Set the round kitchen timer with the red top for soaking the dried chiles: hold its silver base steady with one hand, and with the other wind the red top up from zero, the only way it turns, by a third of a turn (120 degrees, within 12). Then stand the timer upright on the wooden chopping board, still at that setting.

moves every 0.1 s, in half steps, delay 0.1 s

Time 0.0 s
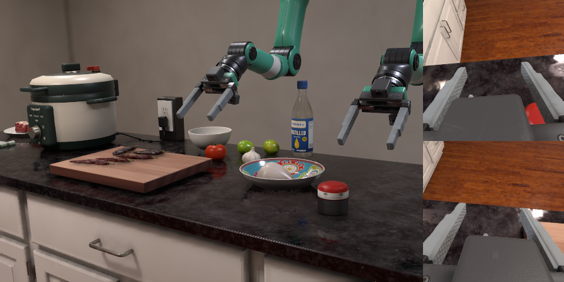C512 R489542519450554432419500559080e555515610 L569548460450554432420500559080e636515551

hold
R500494500 L500494500
R500480500e500482500 L500480500e500482500
R500462500e500464500 L500462500e500464500
R500450500e500450500 L500450500e500450500
R500450500e500448500 L500450500e500448500
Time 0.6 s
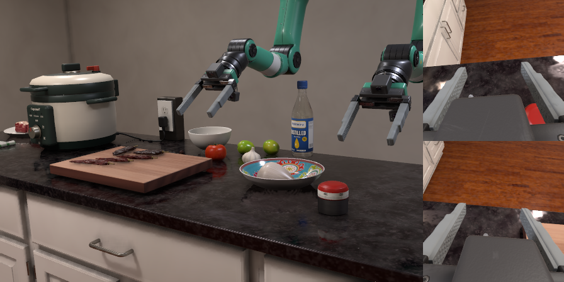C512 R489538519450554432419500559080e555513610 L569545460450554432420500559080e636513551

R500462500e500456500 L500462500e500456500
hold
hold
hold
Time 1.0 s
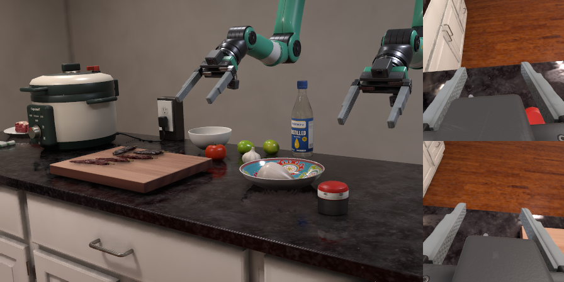C512 R488531519450554432419500559080e555505610 L569538460450554432420500559080e636505551

hold
L498514511504502498500
L495532524508504494500
L493558544515508489500
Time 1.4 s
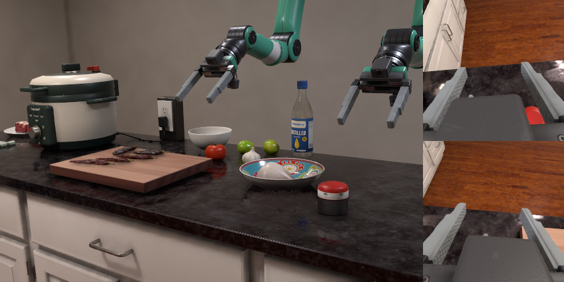C512 R489531519450554432419500559080e555505610 L569539461450555433420500560080e636505551

L493576560519510484500
L494590574524512481500
L496596584526512480500
L502594584524512478500
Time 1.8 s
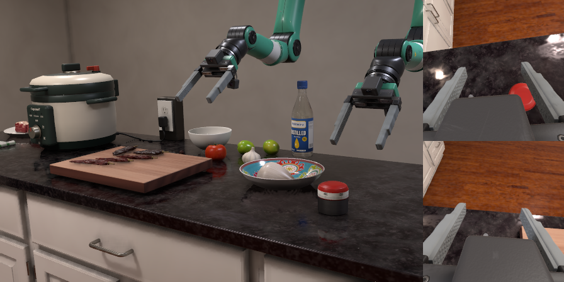C512 R489531519450554432419500559080e555505610 L567555474453568445424500565080e636506554

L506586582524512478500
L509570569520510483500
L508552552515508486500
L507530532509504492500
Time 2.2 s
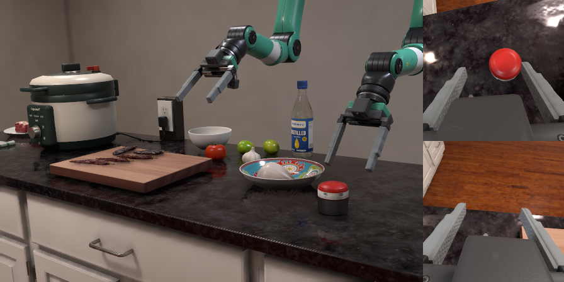C512 R489531519450554432419500559080e555505610 L568567485457578455428500569080e636506556

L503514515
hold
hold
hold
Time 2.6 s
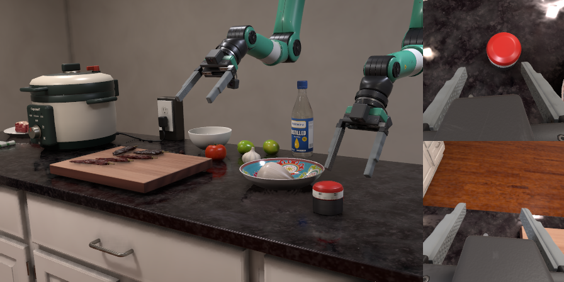C512 R489531519450554432419500559080e555505610 L569569488459581458428500570080e636506556

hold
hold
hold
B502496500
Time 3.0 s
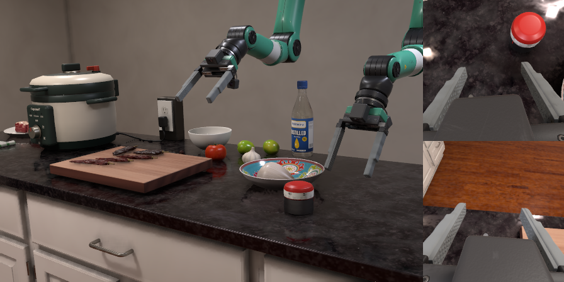C512 R489531519450554432419500559080e555505610 L569569488459581458429500570080e636506556

B507485500
B513471500
B517462500
L497500500 B517464500
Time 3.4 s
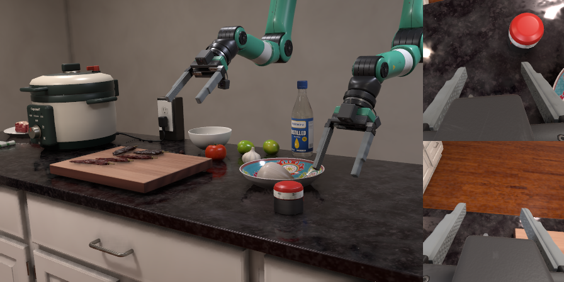C512 R480531521450554432419500559080e549505611 L560569490459581458429500570080e630506557

B512475500
hold
hold
hold
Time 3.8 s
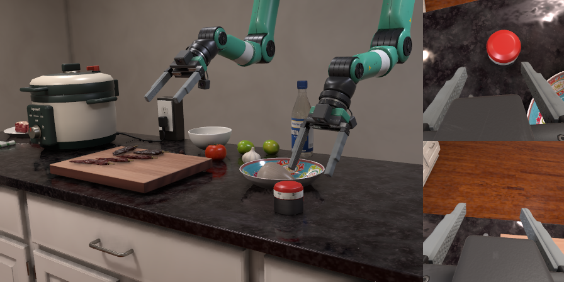C512 R470531523450554432419500559080e537505614 L551569491459581458428500570080e618506560

hold
hold
hold
L482504500501504498500
L463510497503506497500
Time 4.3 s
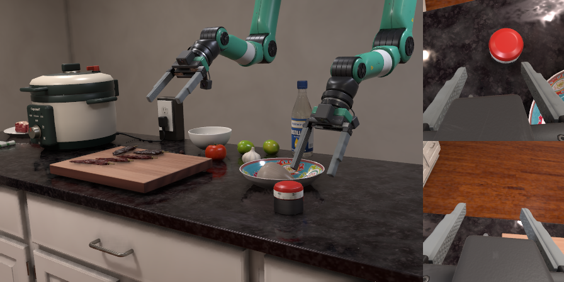C512 R471531523450554432419500559080e537505614 L551569491459581458429500570080e618506559

L444524488507508492500
L442536481510506488500
L450540478513504488500
L463534481513502488500
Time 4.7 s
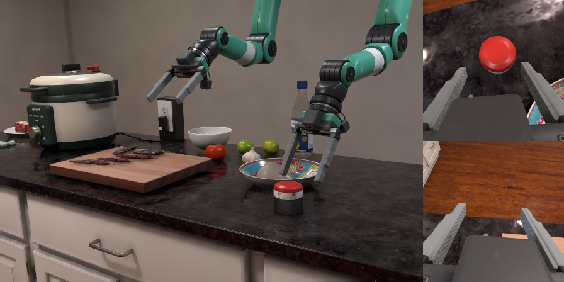C512 R471531523450554432419500559080e537505614 L543573490460584462431500573080e610503553

L476528485512502489500
L485520490510500488500
L494510495508500491500
L498504499
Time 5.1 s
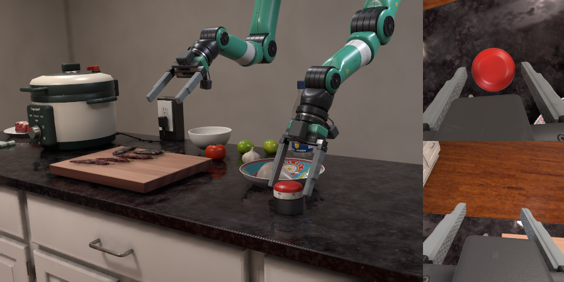C512 R471531523450554432419500559080e537505614 L537579486467589469432500573080e595491540

hold
L500500500500500500460
L500500500500500500460
L500500500500500500460
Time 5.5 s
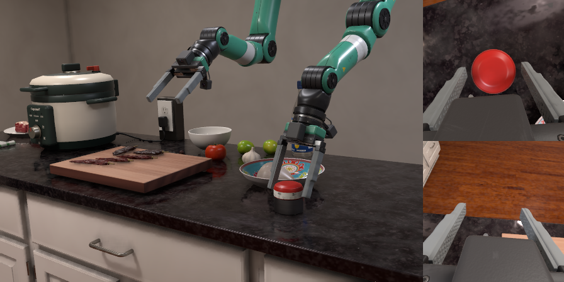C512 R471531523450554432419500559080e537505614 L537579486468590470432500573067e595490539

L500500500500500500460
L500500500500500500490
L500500500500500500490
L500500500500500500490
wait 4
R506512502504492501500 L499488502496500505500
R515528505509484502500 L497474503491498511500
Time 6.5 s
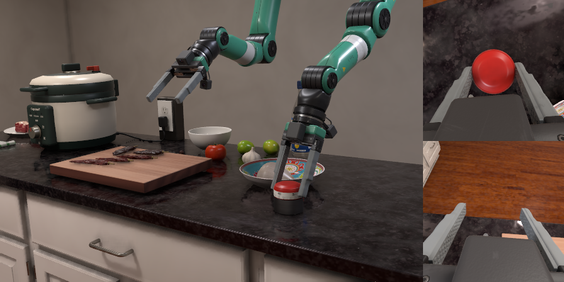C512 R471531523450554432419500559080e537505614 L537579486468590470432500573061e595490539

R523544507516476503500 L492452509487496518500
R529554509517468504500 L487436515486490525500
R535558512519462506500 L479424524488484529500
R539558513515458507500 L471422533494478532500
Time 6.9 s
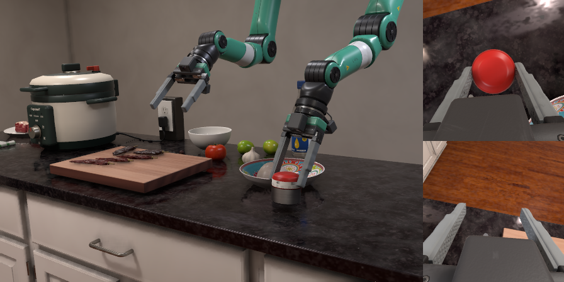C512 R474537524458558431413494548080e537505615 L536572488461585464430498572061e603498548

R542556513513456509500 L463428539501474533500
R543552511511456509500 L457440540507470532500
R545546512506456511500 L456454541511470530500
R546542511502456510500 L455464543515470529500
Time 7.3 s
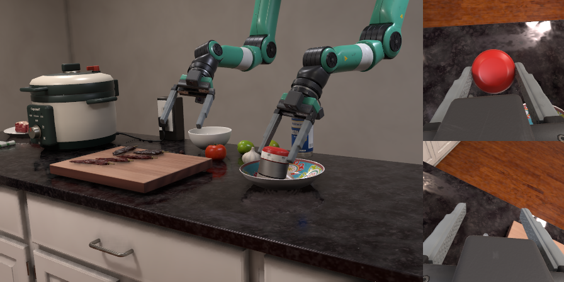C512 R482548526475563426403486521080e537506618 L530559495452576456421483558061e609504558

R546536511498456511500 L454472544517470526500
R545530510494456513500 L454480544520470526500
R542524510490458518500 L451486545522470524500
R539518510486460519500 L452490546522470524500
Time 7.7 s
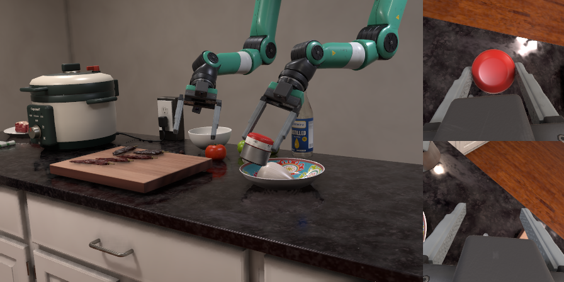C512 R490555528491561421402479495080e538506620 L522554503448572454416465540061e606503560

R536512507482464521500 L451492547522470524500
R533508508478466523500 L450496549523470522500
R529504506476470524500 L450498549523472522500
R524498505474474527500 L452500546524474521500
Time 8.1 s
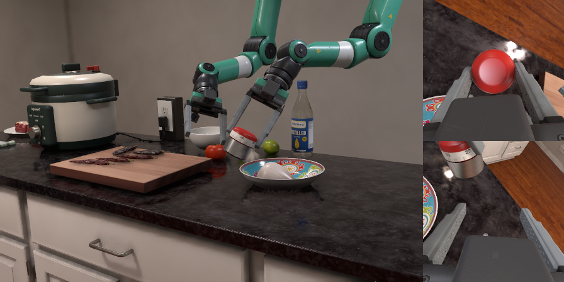C512 R496557529501552415408467479080e538507621 L514553510447571454416451522061e603502562

R519494503472478529500 L460502540520478517500
R516494500474482527500 L468502531515482513500
R512496495478486523500 L480502520509490508500
R512498489483490517500
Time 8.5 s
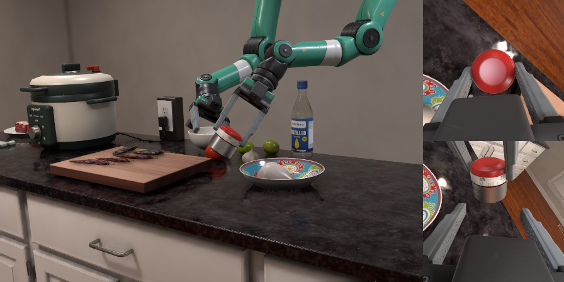C512 R499556530506539408418449473080e538507622 L507554517446571455420441504061e598500563

R509500489
R505500494496498505500
L500498500
hold
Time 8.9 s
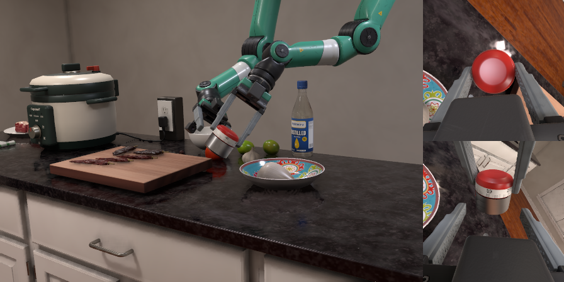C512 R501556528507532406423441474080e537507621 L506554518445571456421439501061e597500563

L500498500500498500500
hold
hold
hold
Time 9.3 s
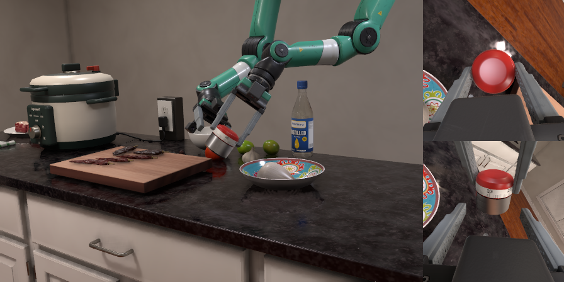C512 R501556529507532406423441474080e537507621 L506554518446571455420439500061e597500563

R501506480
R503514460
R503520442
R501522440
R502520446
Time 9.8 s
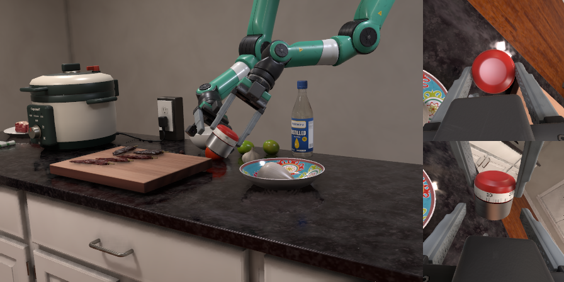C512 R501558523507532406423441474080e534505617 L506554518446571455420439500061e597500563

R501516459
R501510474
hold
hold
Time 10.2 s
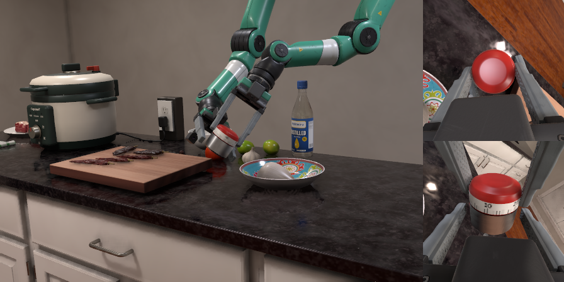C512 R502561515507532406423441474080e527501608 L506554518446571455420439500061e597500563

R501500498500500500460
R501500498500500500460
R500500500500500500460
R500500500500500500460
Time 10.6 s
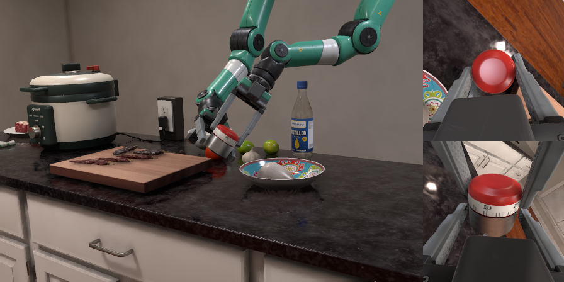C512 R502561515507532406423441474069e527500607 L506554518446571455420439500061e597500563

R498500499500500500490
R498500499500500500490
R498500499500500500490
hold
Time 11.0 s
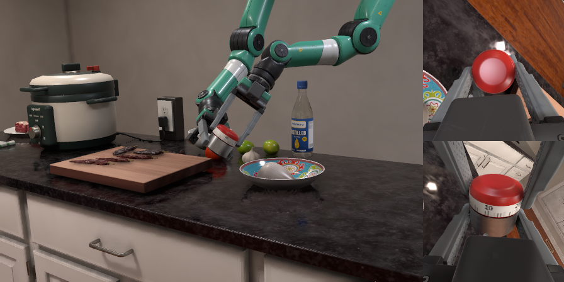C512 R502561515507532406423441474061e527500607 L506554518446571455421439500061e597500563

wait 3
L500500500494508500500
L500500500489516501500
L502500501482524500500
L502498501477530499500
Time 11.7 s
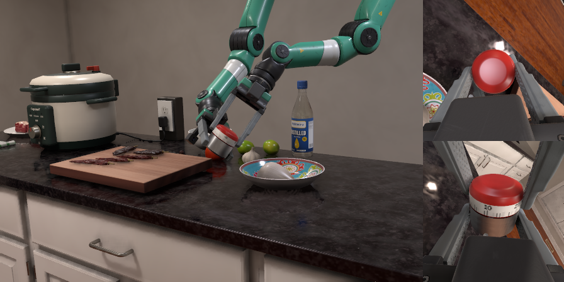C512 R502561515507532406424441474061e527500607 L506554518444569455421439505061e598500563

L502498501474534499500
L500500500472538499500
L500500500472538499500
L502498501472538499500
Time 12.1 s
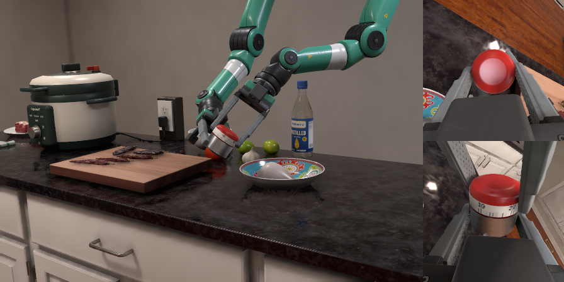C512 R502561515507532406424441474061e527500607 L506554518435563457424442529061e602502564

L502498501472536499500
L502498501472538499500
L502500501472538499500
L502500501472538499500
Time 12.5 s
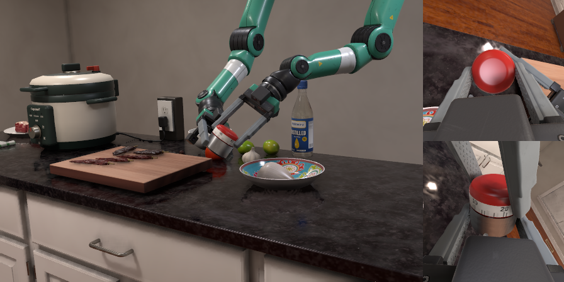C512 R502561515507532406424441474061e527500607 L505554518427556462433449554061e606504563

L502500501472536499500
L502498501472536499500
L502498501472538499500
L502500501470538501500
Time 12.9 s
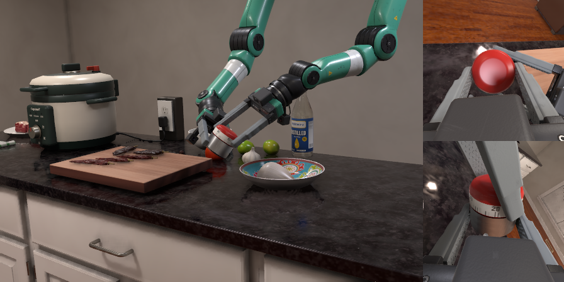C512 R502561515507532406424441474061e527500607 L505554518419551470448461576061e608504562

L502500501470538501500
L502500501472538499500
L502498501472538499500
L502500501472538499500
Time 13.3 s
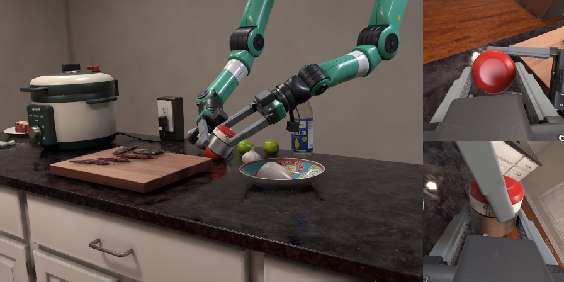C512 R502561514507532406424441474061e527500607 L505554518413546482469477592061e608503558

L502500501472536499500
L502500501472536499500
L502500501472538499500
L502500501472538499500
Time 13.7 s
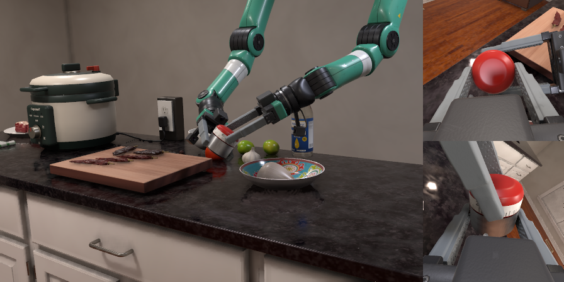C512 R502561514507532406424441474061e527500607 L505553518411545494490494599061e606502554

L502500501472538499500
L502500501472538499500
L503500500472538499500
R499498502 L503500500472538499500
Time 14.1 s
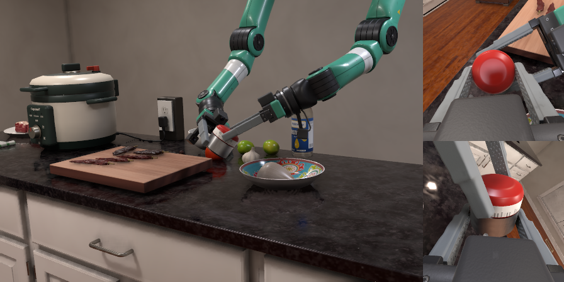C512 R502561514507532406424441474061e527500607 L505553519411545506513511599061e602498548

L503500500472538499500
L503500500472536499500
L503500500474532499500
L503500500480526499500
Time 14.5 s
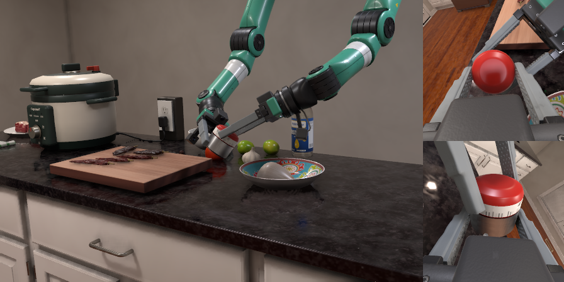C512 R502561514507532406424441474061e527500607 L505553519413547517531525592061e599494543

L501500498487516499500
hold
hold
hold
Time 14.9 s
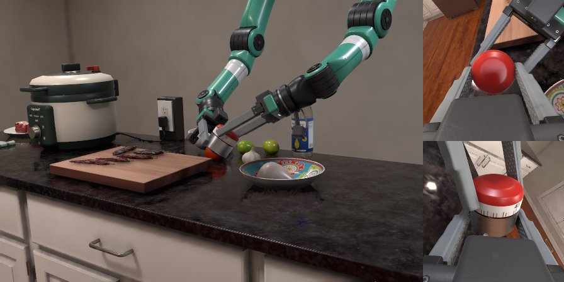C512 R502561514507532406424441474061e527500607 L505553519416549522542533584061e595490539

hold
B502497497
B509489487
B519477474
B527465462
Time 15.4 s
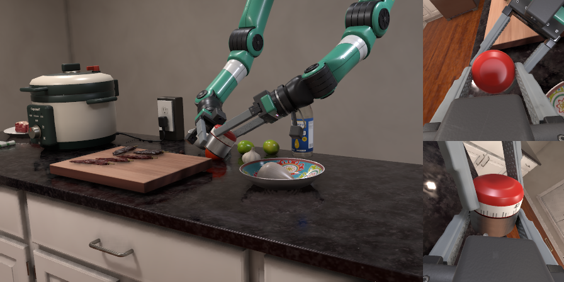C512 R499561516506532406423441475061e525500608 L503554520416549524543533584061e592490539

B533457454
B535454450
B535455451
B531460456
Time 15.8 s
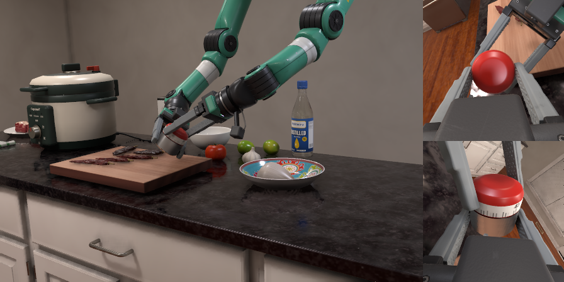C512 R467561528493532406421441485061e505500616 L471553532420549534554534578061e562490539

B525468465
B517479476
hold
hold
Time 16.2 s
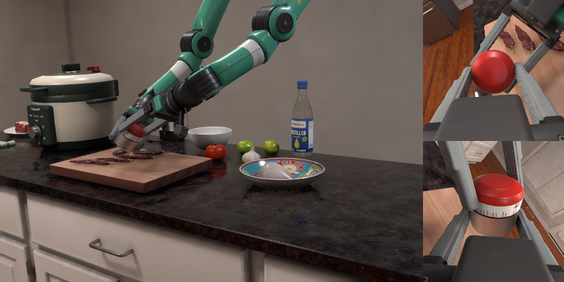C512 R441561542483532407420441494061e488500625 L445553546424549543562534571061e537490542

hold
L501500498
hold
hold
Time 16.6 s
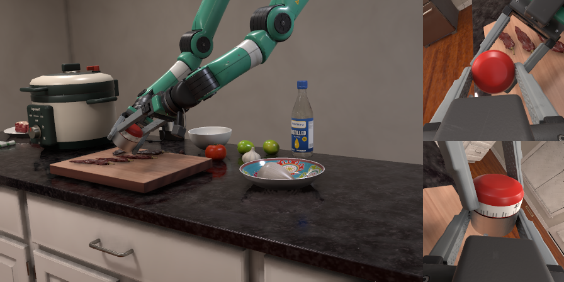C512 R441561542483532407420441494061e488500625 L446553546424549543562533571061e537490542

hold
R500500500500500500519 L500500500
hold
hold
hold
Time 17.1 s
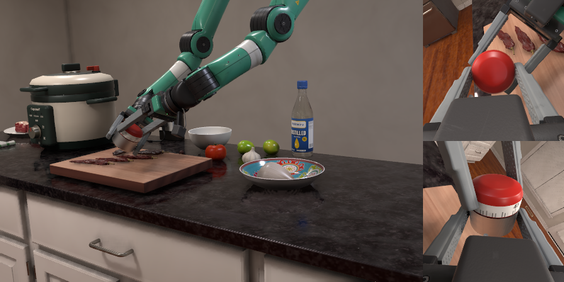C512 R441561542483532407420441494075e488500625 L446554546424549543562533571061e538490543

hold
hold
R502496510
R505490527
R508482555 L500498500
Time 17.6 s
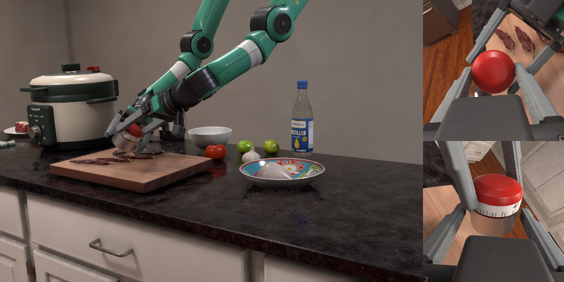C512 R441561543483532407420441494080e489500626 L445553546424549543562533571061e538490543

R509476580499502502500
R513474600503508504500 L502504505502498496500
R520478608505512507500 L504512515504496488500
R531480609507518508500 L506522528507494477500
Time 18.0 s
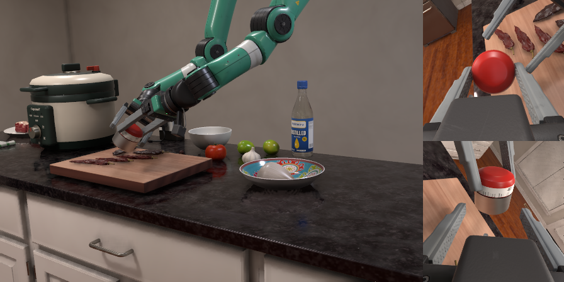C512 R443557557481533408420440495080e500506636 L446554546425550543562532572061e538490543

R539480606510522512500 L511528537509488469500
R548474602510524512500 L512530535509482464500
R550466596511526514500 L513528531507476463500
R548460584510524512500 L511524523506470465500
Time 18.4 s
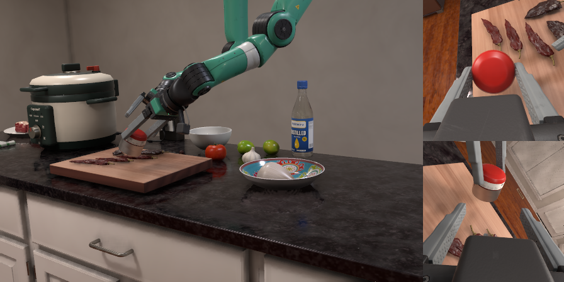C512 R450553575467537413424435501080e521509645 L447559552432561540561517577061e539493547

R540460567508520511500 L510520516504466469500
R527468545505514507500 L506512510503462472500
R513482522 L503506504503458477500
L500500500503456481500
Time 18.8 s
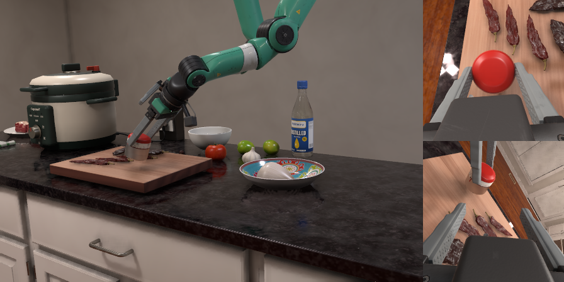C512 R456547587455540420428431506080e541505649 L449562555438574526543504590061e543497555

R502498501 L500494496502454487500
R500498500 L499490493500452491500
L496486491501452494500
L492488489503452495500
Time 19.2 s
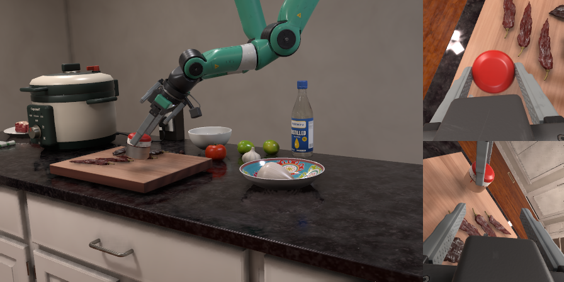C512 R456546587455539420428431506080e541505649 L449561554438578511520502598061e545499558

L490492488503452495500
L491508491504458488500
L493532492504470475500
L496544494504484469500
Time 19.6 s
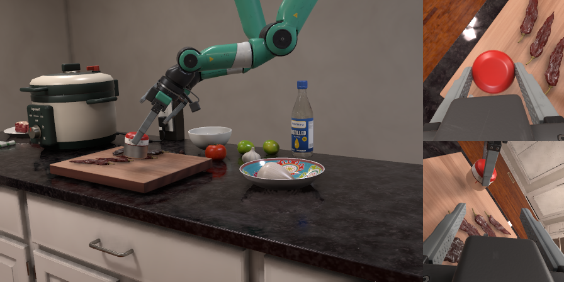C512 R456546587455539420428431506080e541505649 L447562552444583495492500600061e541497562

L501540498504494470500
L504532500501498480500
L504526502
L502518501
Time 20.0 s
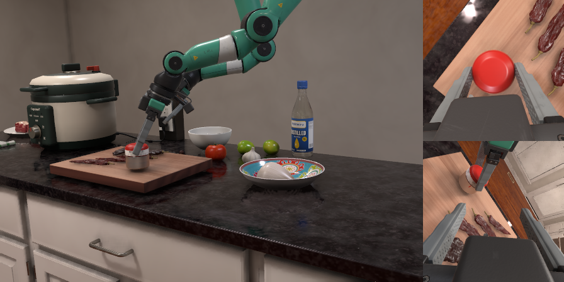C512 R456546587455539420428430506080e541505649 L448569552456589495489500599061e530489561

L502510501501500498500
hold
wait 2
L500502500500500500519
hold
